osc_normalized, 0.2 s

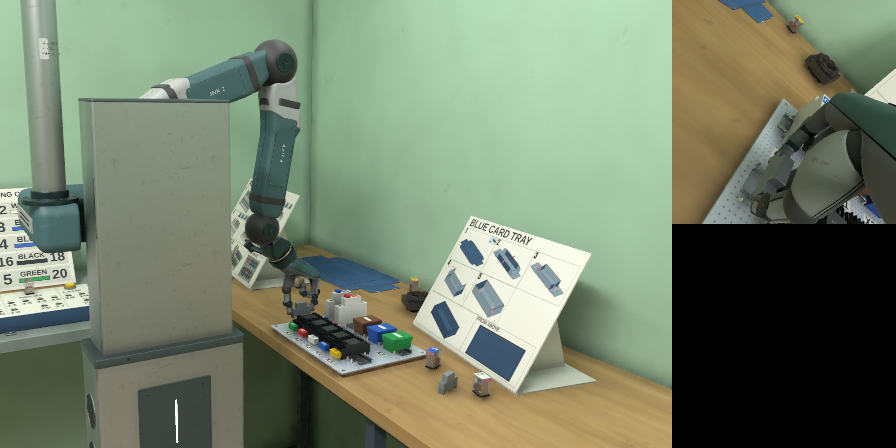R 96 -395 54, 4 -1 -100, 0 -100 1, 28, tips 15 16 124, 14 73 125, 6 45 63. Base. Camera -1272 362 556, 83 -52 -19, -52 -85 2

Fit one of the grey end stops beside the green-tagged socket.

[-0.001, 0.000, -0.027, -0.003, 0.014, 0.021, 0.74, 0.000, 0.000, 0.000, 0.000, 0.000, 0.000, 0.000, 0.000, 0.000, 0.000, 0.000, 0.000]
